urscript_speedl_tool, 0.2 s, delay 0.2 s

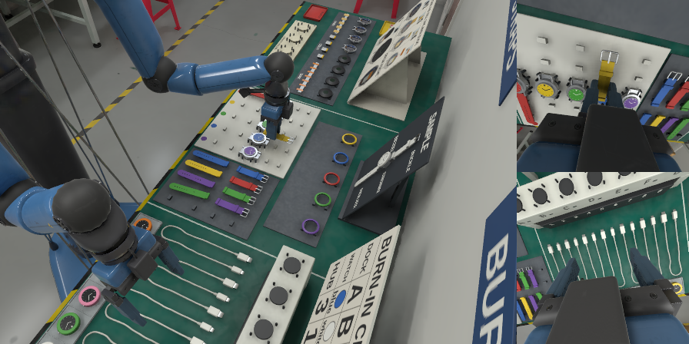R -161 667 267, 34 92 -19, -50 0 -87, 94. L 64 810 808, -1 100 -1, -41 -1 -91, 19. Camera 858, 2 78 63, 100 -2 0

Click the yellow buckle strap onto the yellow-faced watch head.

speedl(in_tool([0.000, 0.000, 0.000, 0.00, 0.00, 0.00]), a=5) # right
rq_move(0) # right
speedl(in_tool([0.008, -0.201, 0.032, 0.02, -0.02, 0.00]), a=5) # left
rq_move(255) # left
